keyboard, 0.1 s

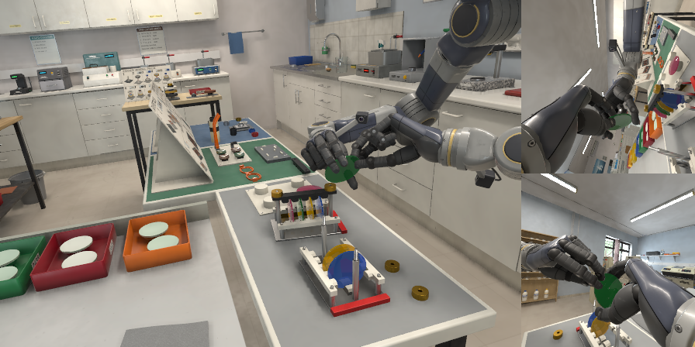R 136 242 611, 21 47 -86, -46 -72 -51, 59, tips 14 10 124, 24 87 125, 6 82 125, -10 43 56, -22 42 51. L 164 219 614, -88 44 16, 14 57 -81, 0, tips 15 -41 125, 24 -54 126, 6 -55 125, -10 -40 58, -21 -40 53. Base. Camera 1274, -3 35 94, 100 8 0

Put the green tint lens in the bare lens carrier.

R> z21 index 0 -1 0 ring 0 0 2 little 0 0 2 L> little 0 -1 -1
